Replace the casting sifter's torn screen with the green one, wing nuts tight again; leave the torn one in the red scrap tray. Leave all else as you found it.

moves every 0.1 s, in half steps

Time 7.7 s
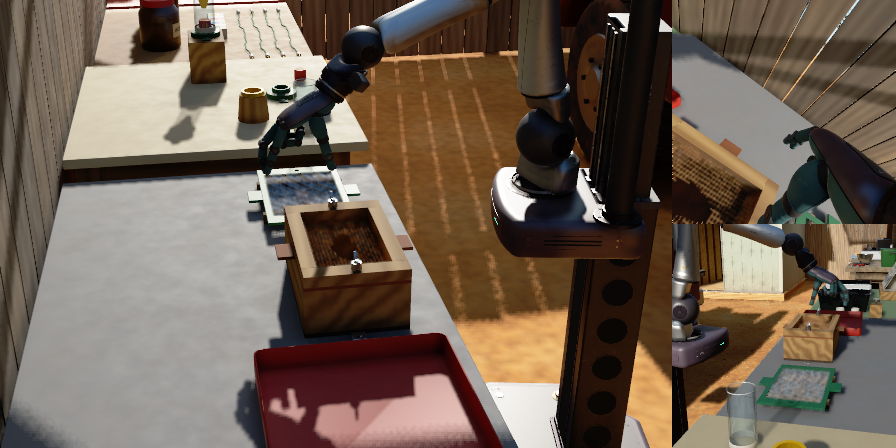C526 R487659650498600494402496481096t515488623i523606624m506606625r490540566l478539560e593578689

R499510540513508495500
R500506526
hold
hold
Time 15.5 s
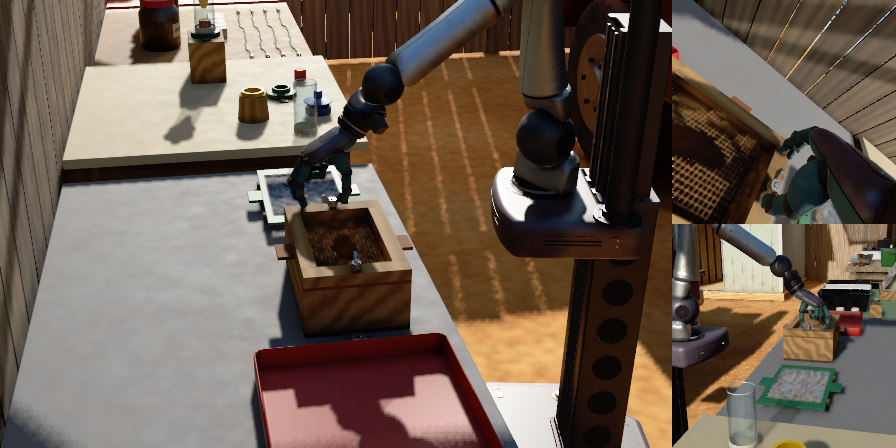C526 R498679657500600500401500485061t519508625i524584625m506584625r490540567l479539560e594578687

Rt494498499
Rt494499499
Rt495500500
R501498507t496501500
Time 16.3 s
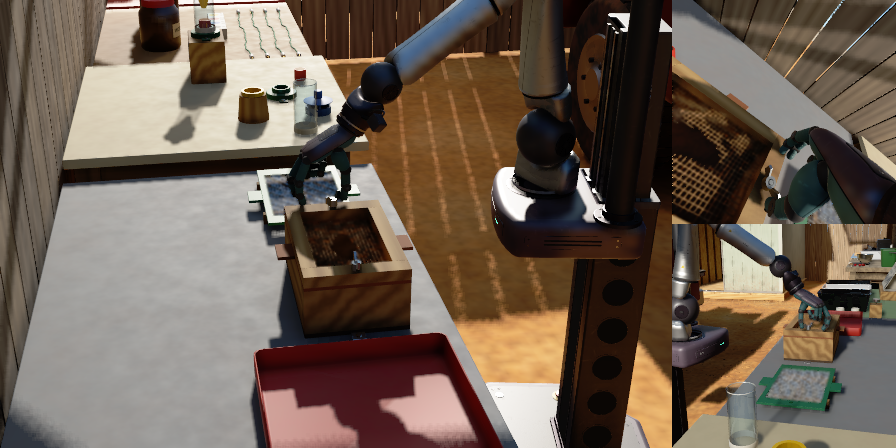C526 R497679660500600500401500485062t514507624i524584625m506584625r490540567l479539560e594578688

R452500513t498503500
R450500490t499504500
R457500467t502504500
R476498453t503502500
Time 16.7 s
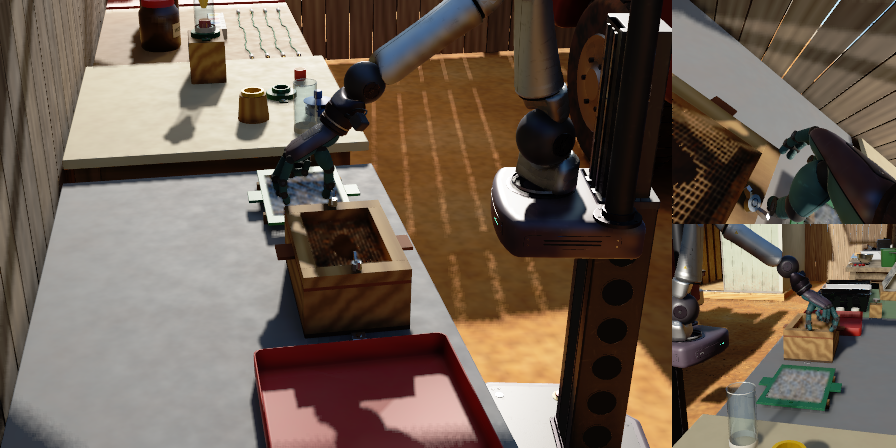C526 R490679661500600500401500485060t512509624i524584625m506584625r490540567l479539560e588579686

R498496447t503500500
R522496451
R542498465
R554498485
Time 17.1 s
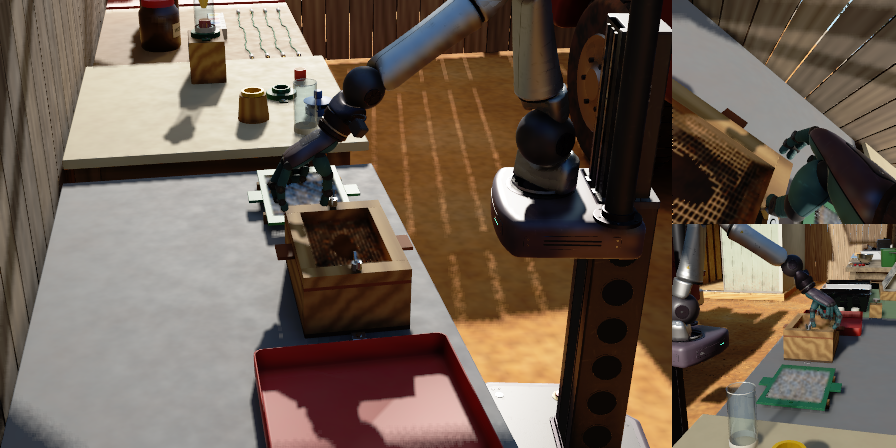C526 R490679652500600500401500485058t513511624i524584625m506584625r490540567l479539560e588580683

R557498508
R550500527t502496501
R533500546t501495500
R511498552t500495500
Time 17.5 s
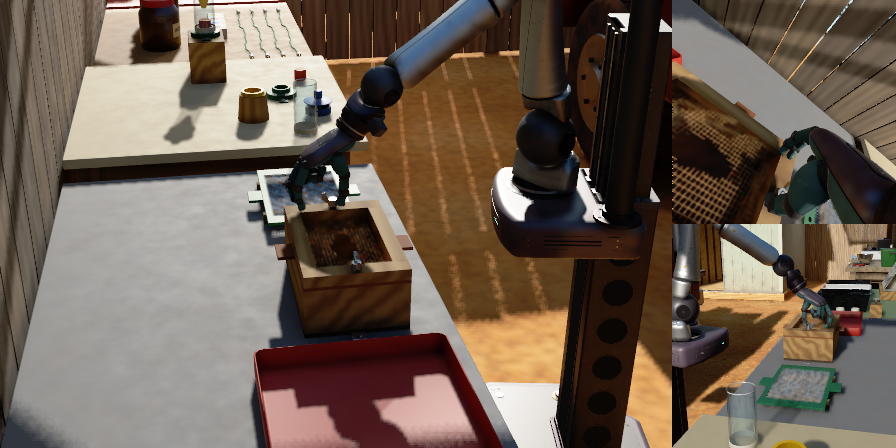C526 R497679655500600500401500485059t517511625i524584625m506584625r490540567l479539560e594578686

R491498555
R473498545t497497500
R456498529
R449498507t495500500
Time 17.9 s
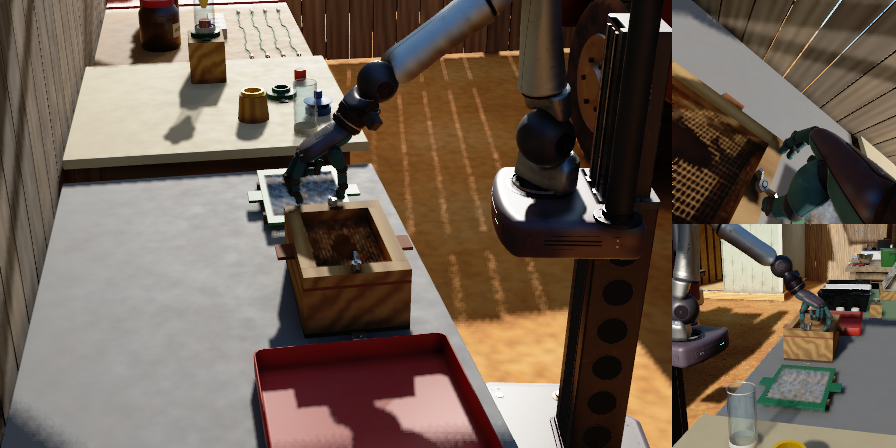C526 R495678662500600500401500485064t517505624i524584625m506584625r490540567l479539560e593578687

R449498483t496503500
R463498463
R482498449t499506500
R507498447t501507500
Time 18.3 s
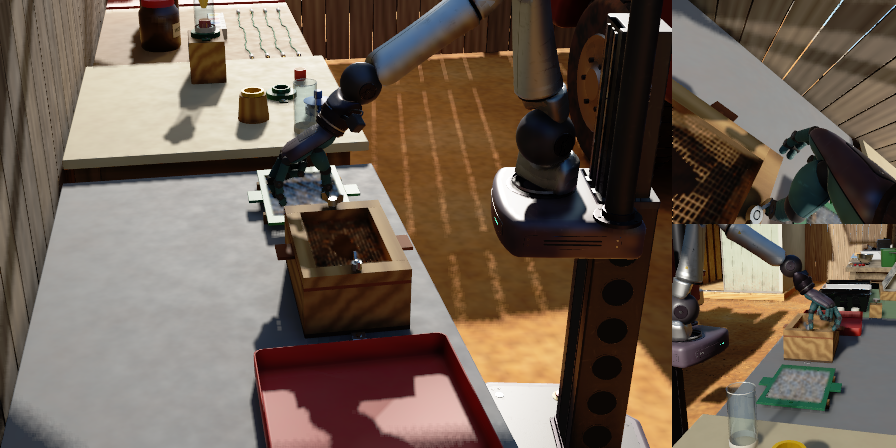C526 R488678658500600500401500485064t511505624i524584625m506584625r490540567l479539560e587580684

R530498454t503507500
R547498470t504506500
R558500491t506504500
R556500512t507501501
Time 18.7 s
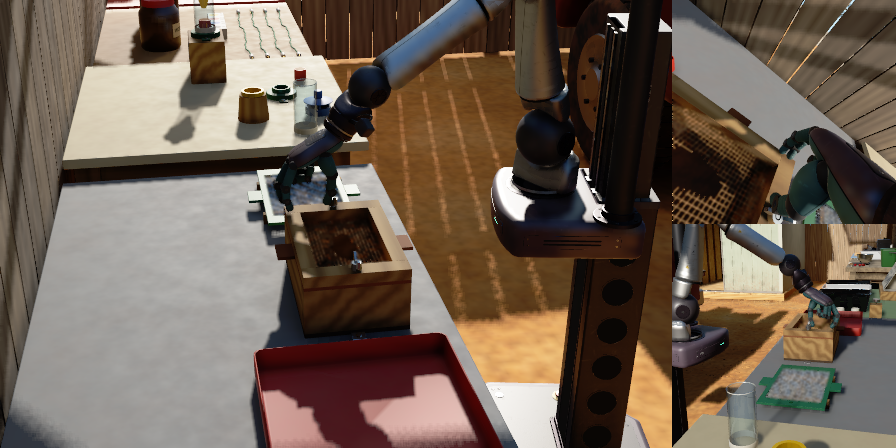C526 R492678652500600500401500484054t511516624i524584625m506584625r490540567l479539560e590579683

R545502532t507496501
R529502546t505493501
R506500554t501493500
R488498551t498493500
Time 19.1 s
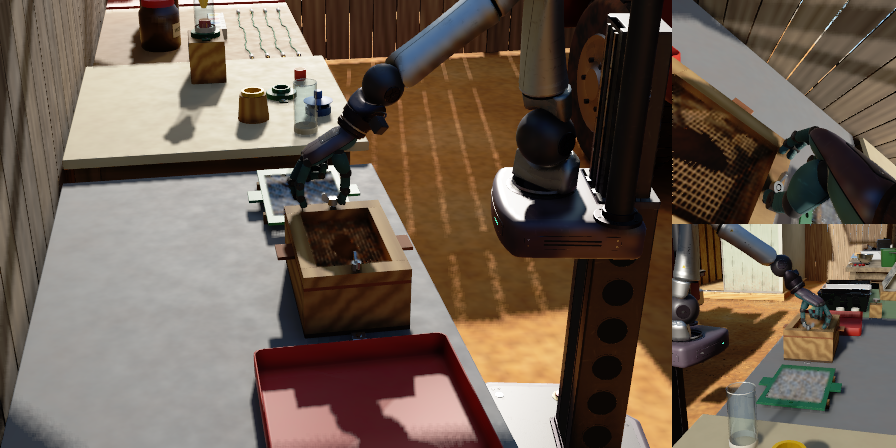C526 R498678657500600500401500485057t521513625i524584625m506584625r490540567l479539560e595578686

R478498538t496494500
Rt494496500
R503500510t493500500
R514500502t494502499
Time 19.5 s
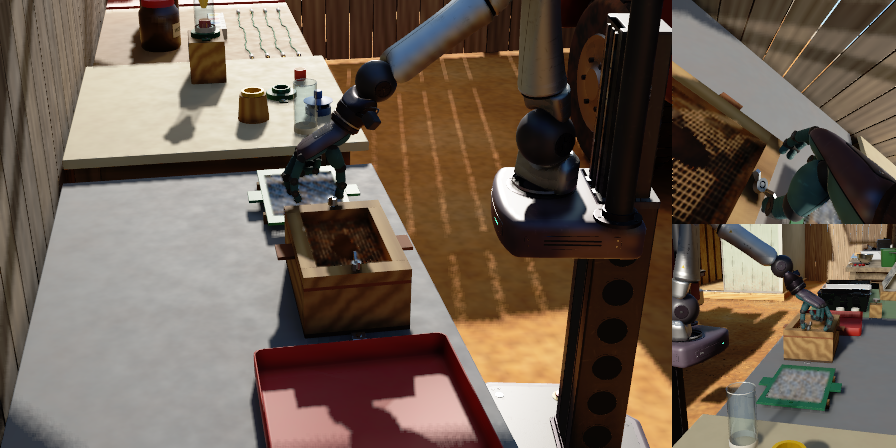C526 R495678662500600500401500485064t518505625i524584625m506584625r490540567l479539560e593578687

R518500499t497503499
Rt500503500
hold
hold
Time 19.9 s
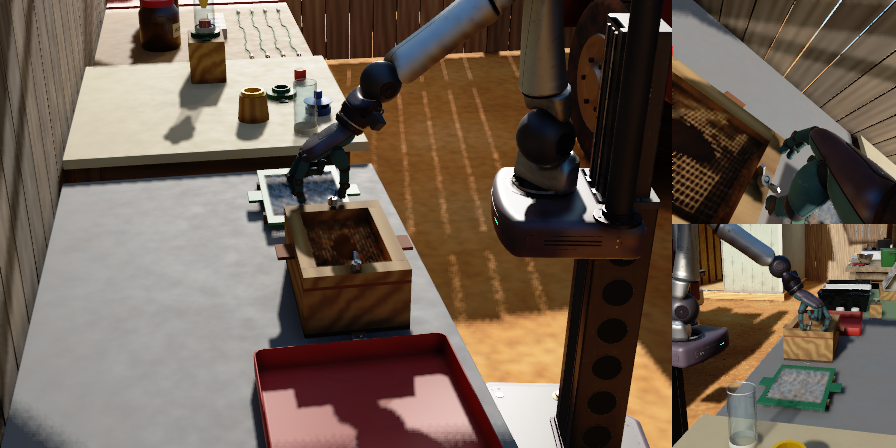C526 R497679662500600500401500485060t514509624i524584625m506584625r490540567l479539560e595578688

Rt501500500
R501498503
R491498505
R482496506
R465498505
R455498499t500501500
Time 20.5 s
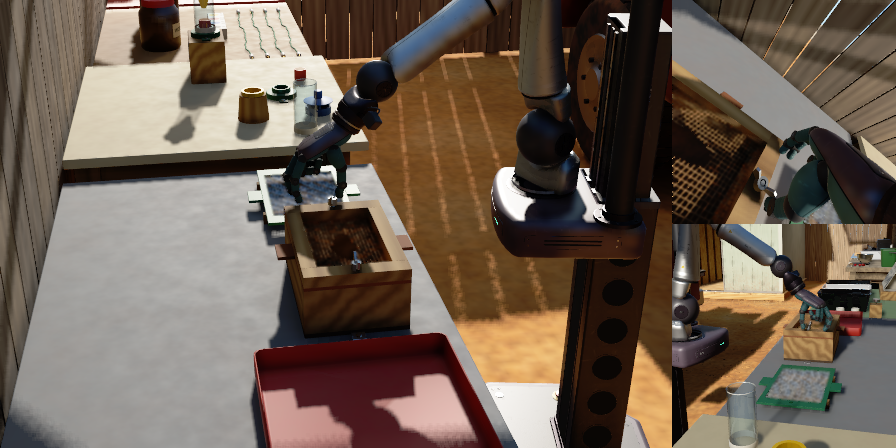C526 R495679662500600500401500485062t515507624i524584625m506584625r490540567l479539560e593578687

R452498485t500503500
R459498468
R480500453
R502498449
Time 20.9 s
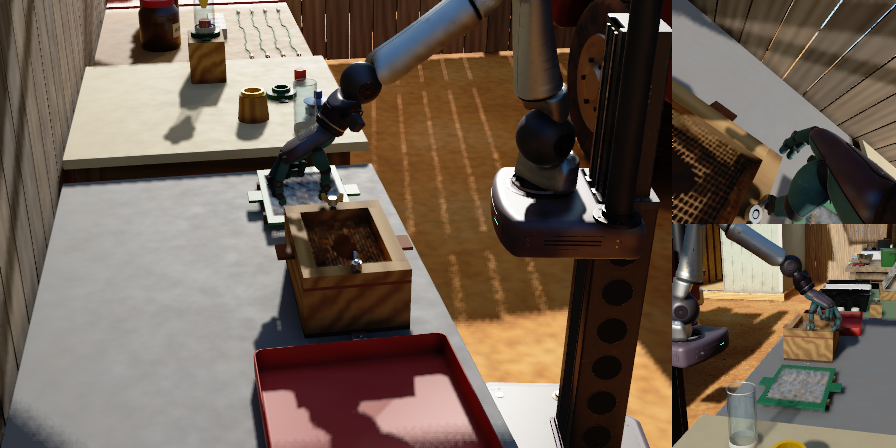C526 R488678658500600500401500485060t515509624i524584625m506584625r490540567l479539560e587580684

R525498454
R542498467
R553498487
R553498507
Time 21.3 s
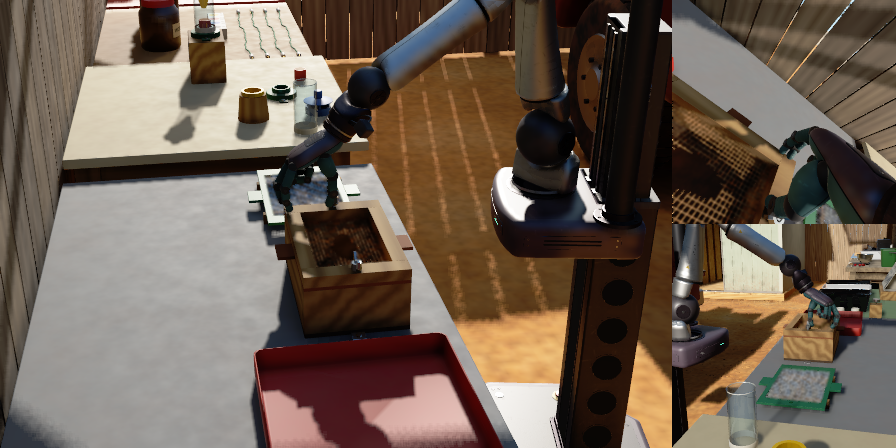C526 R491678652500600500401500485060t515509624i524584625m506584625r490540567l479539560e590579682

R544498529
R530498543
R510498549
R493500549
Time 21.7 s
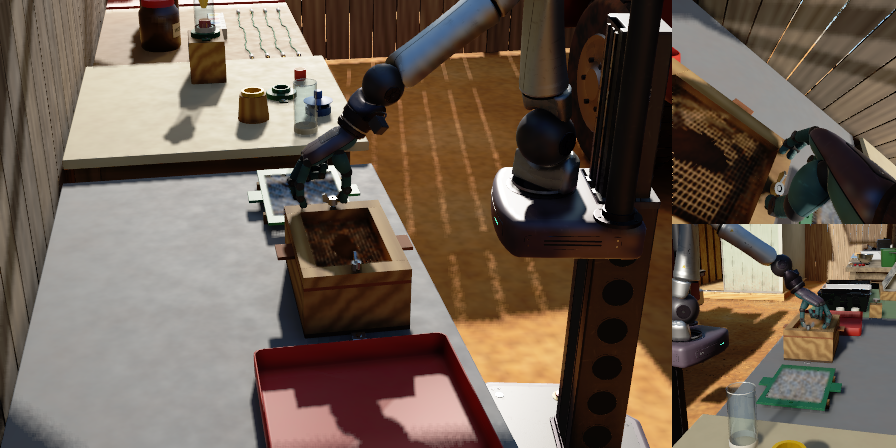C526 R498678657500600500401500485060t515509624i524584625m506584625r490540567l479539560e595578686

R481500540
R478500528
R492498514
R511498505
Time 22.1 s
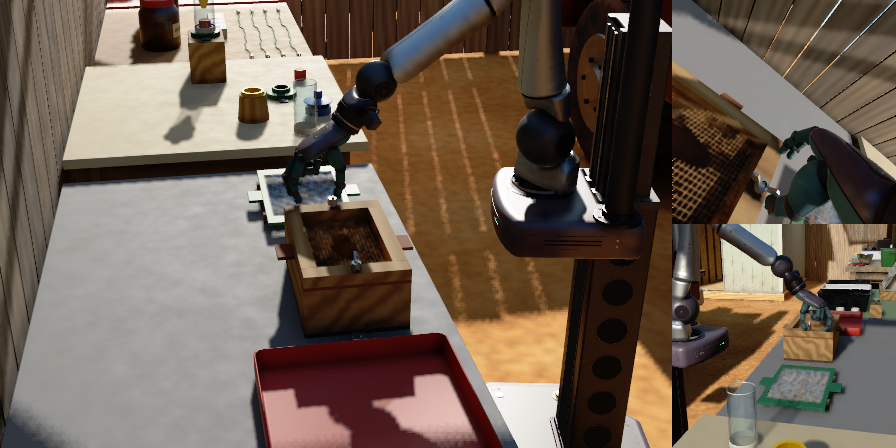C526 R495679662500600500401500485060t515509624i524584625m506584625r490540567l479539560e593578687

R519498501
hold
hold
hold
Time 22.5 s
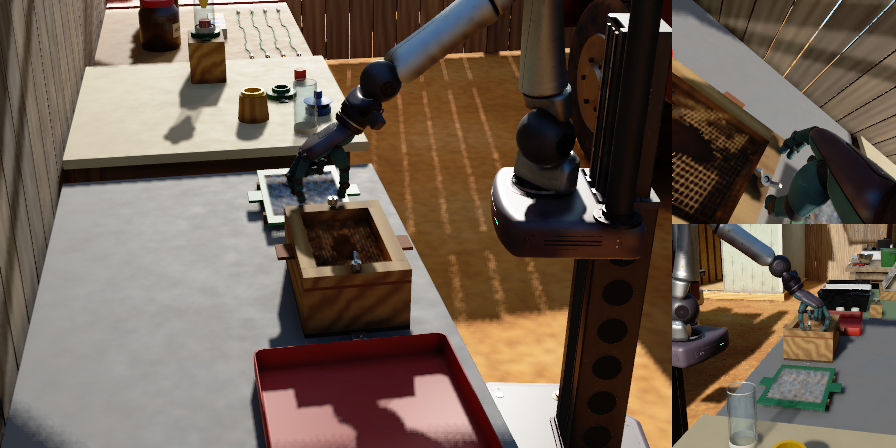C526 R497678662500600500401500485060t515509624i524584625m506584625r490540567l479539560e595578687

hold
R513500495498500504500t500505500i500495500m500495500
R525502486500500506500
R534502481499500508500t500505500i500495500m500495500
R534502481499500508500t500504500i500495500m500495500
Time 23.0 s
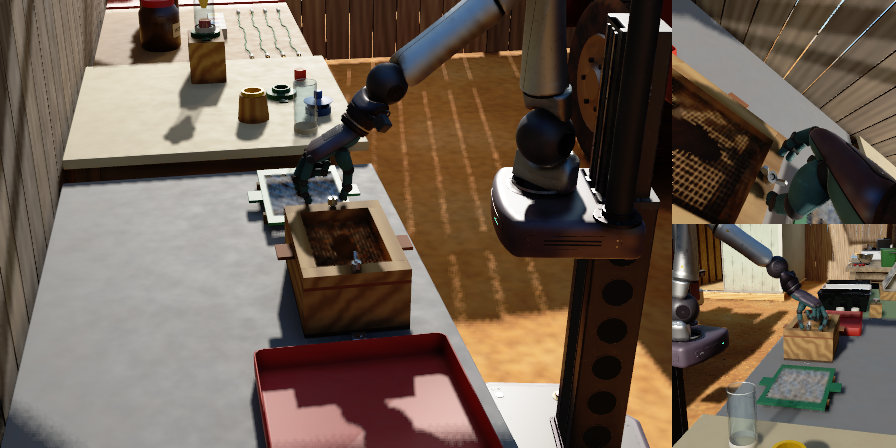C526 R499679660498600500401498485051t515514624i524579625m506579625r490540567l479539560e597577688

R525500486t500504500i500495500m500495500
Rt500504500i500495500m500495500
Rt500504500i500495500m500495500
Rt500504500i500495500m500495500
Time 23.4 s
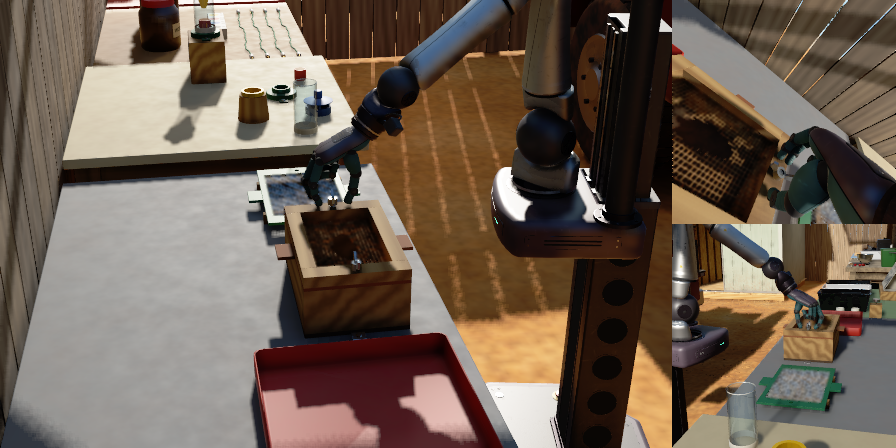C526 R502679658495600499401495485039t515519624i524573625m506573625r490540567l479539560e599577688

Rt500504500i500495500m500495500
Rt500504500i500495500m500495500
Rt500504500i500495500m500495500
Rt500504500i500495500m500495500
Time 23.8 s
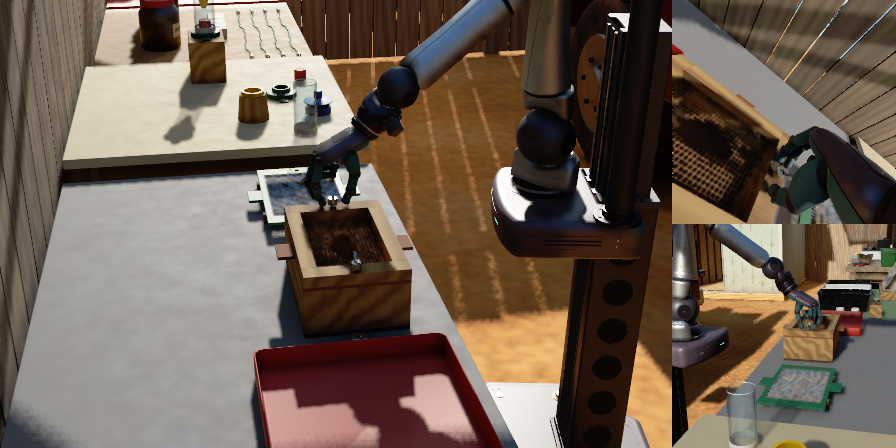C526 R502679658495600499401495485028t516523624i524566625m506566625r490540567l479539560e599577688

Rt499504500i500495500m500495500
Rt499504500i500495500m500495500
Rt500504500i500495500m500495500
Rt500505500i500495500m500495500
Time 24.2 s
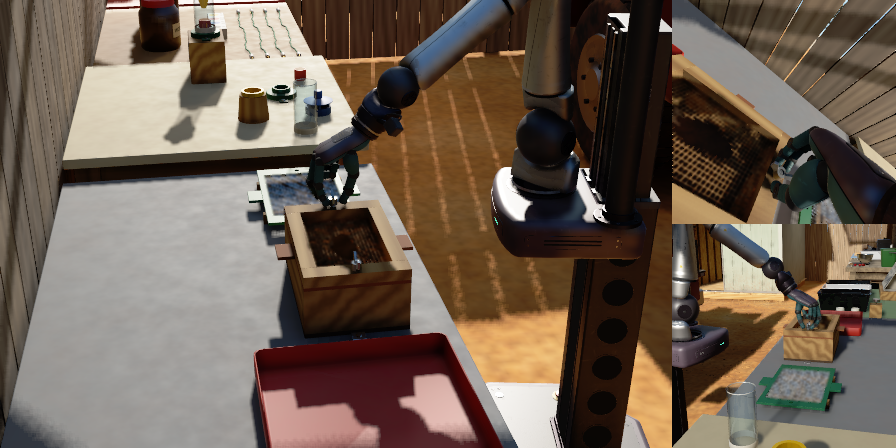C526 R502679658495600499401495485017t515528624i524560626m506560626r490540567l479539560e599577688

Rt500505500i500494500m500494500
Rt500505500i500494500m500494500
Rt500501500i500498499m500498499
Rt501508498i499496498m500496497r500500498l500500499
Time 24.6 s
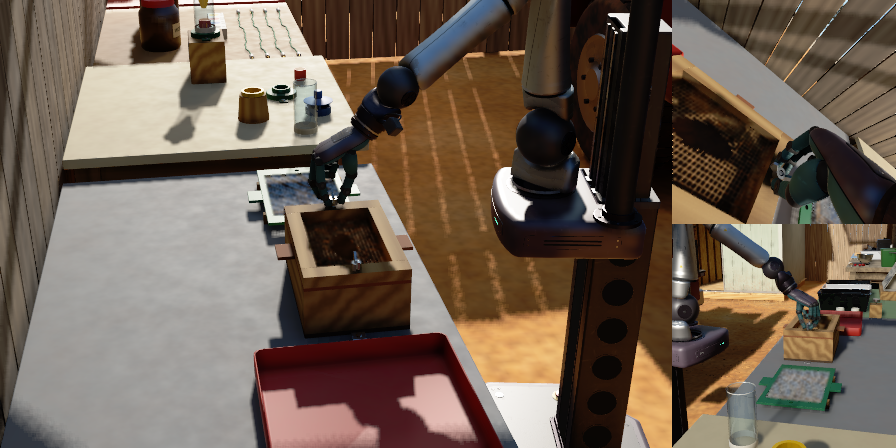C526 R502679658495600499401495485011t515531625i524556626m506556627r490540567l479539560e599577688

Rt501514495i498494497m499493496r500500497l501500497
Rt502517494i498491497m499491496r500500497
Rr500500497l501500497
Rt501516495i498490496m500491496r500500497
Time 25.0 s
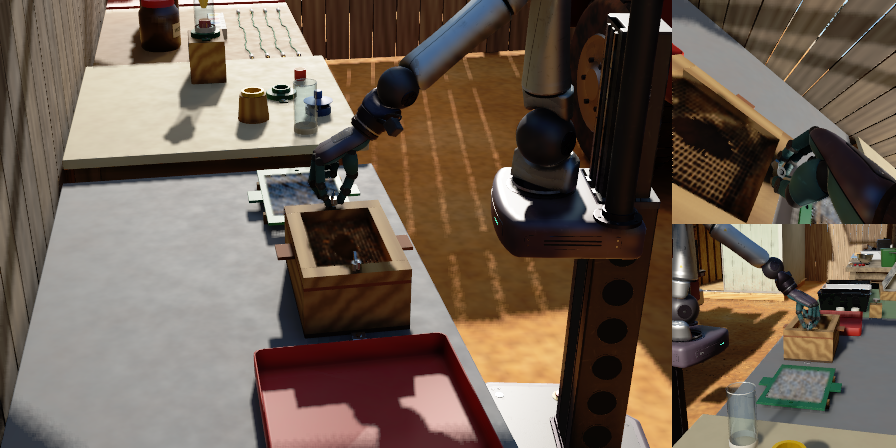C526 R502679658495600499401495485008t516533624i524557626m506555625r490540564l479539557e599577688

Rr500500497l500500498
Rt500511497i498492497m500494497r500500497l500500498
Ri498493498l500500498
Rr500501497l500501498
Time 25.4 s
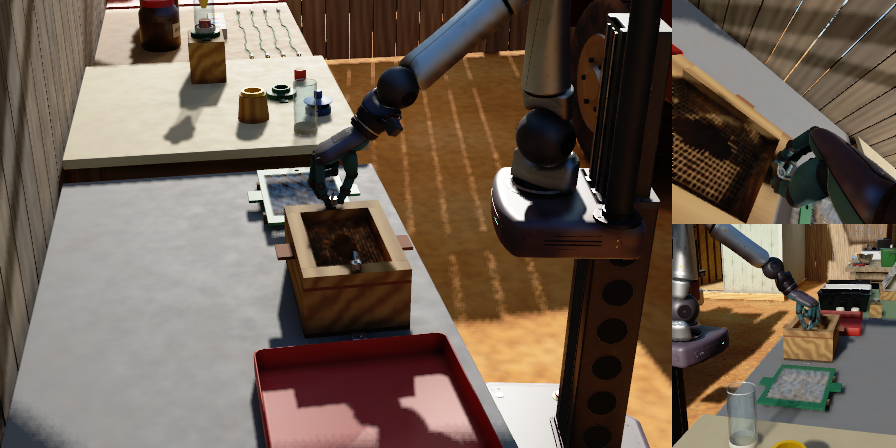C526 R502679658495600499401495485008t516533624i524556626m507555625r490540559l479539554e599577688

R501496503l500501498
R501488503
R501480503r499501498l500501498
R504472502
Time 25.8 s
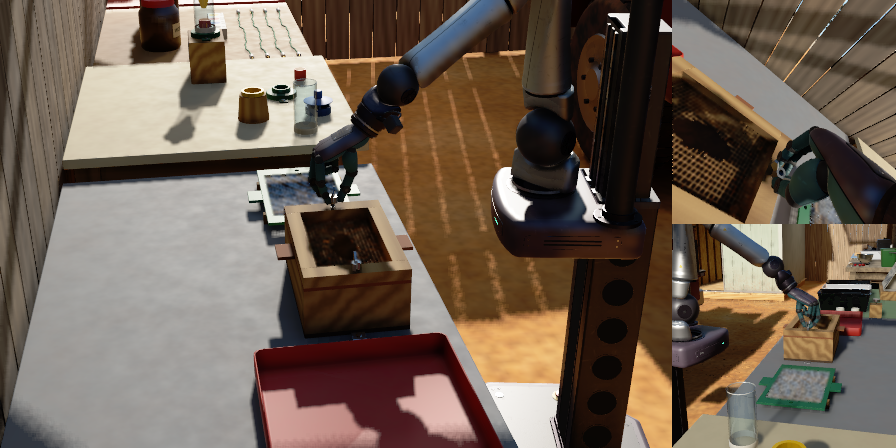C526 R502678658495600500401495485008t516533624i524556626m507555625r490541557l478541552e600577689

R502468501
R502464501r500502499l500501500
R499464502
R492462503
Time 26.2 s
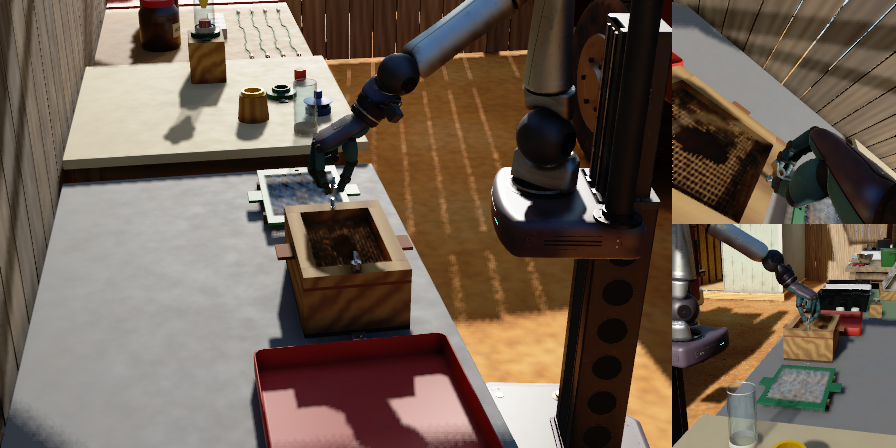C526 R502672658495600499401495485008t516533624i524556626m507555625r490543556l478542551e602577691

R477470508
R452480511
R422494516
R394504521
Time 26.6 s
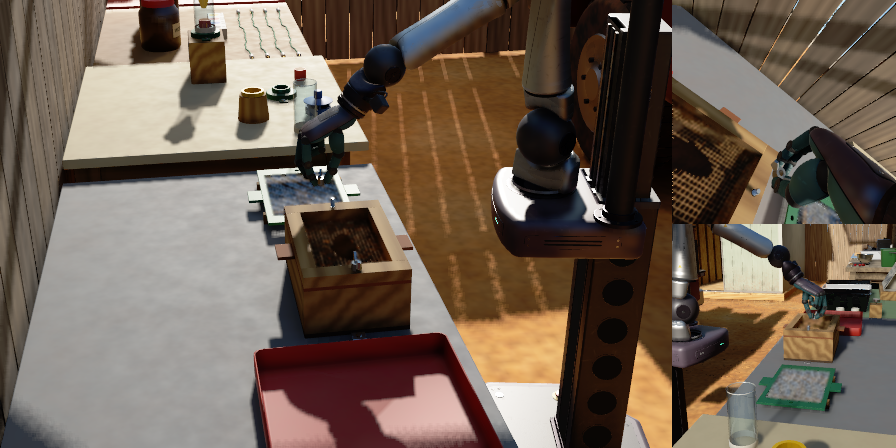C526 R494669659495600500401495485008t516533624i524556626m507555625r490543556l478542551e600577689

R374510524
R363512528499500502500
R363518528t500513496
R372530528t500515495i498492496
